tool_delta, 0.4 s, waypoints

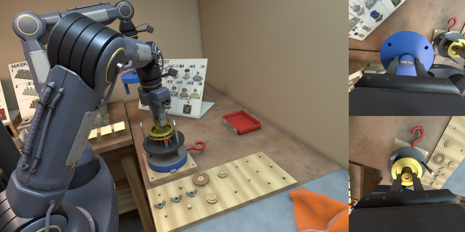R -105 337 647, 0 100 0, 67 0 -74, 28. L -189 212 893, 0 100 0, 28 0 -96, 43. Base. Camera 525, -7 45 89, 99 16 0

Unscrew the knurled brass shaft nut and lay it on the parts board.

R501504479500500452472 L500500498500500500490 B500500500
